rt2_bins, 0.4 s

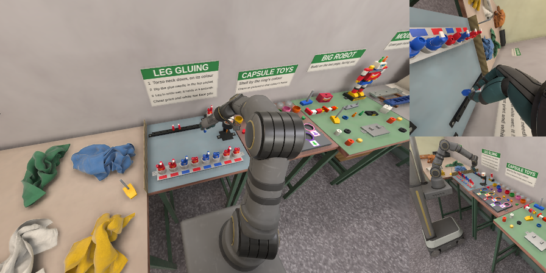R 516 0 924, 48 2 -88, -6 100 0, 0, tips 13 30 105, 13 50 106, 6 37 57. Base. Head -15 48. Camera 16 138 1443, 65 -17 -74, -26 -97 0

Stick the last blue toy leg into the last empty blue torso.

0 67 110 126 128 127 118 254 128 128 128 128 128 128 128 128 128 128 128 128 128 128
